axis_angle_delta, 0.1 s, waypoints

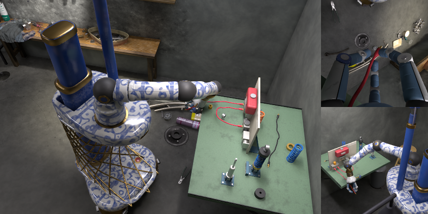R 238 447 611, -44 -11 -89, -83 42 36, 21, tips 0 -17 147, 17 9 147, -17 10 146. Base. Camera 743 -520 1923, -38 51 -77, 80 60 0

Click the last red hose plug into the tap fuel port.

position: 0.0 0.0 -0.1; rotation: 0.15 -0.90 0.42 0.6; gripper: 1.5; thumb: 0.0 0.4 0.0; index: -0.4 -0.2 0.0; middle: 0.3 -0.2 0.0
base: 0.0 0.0 0.0
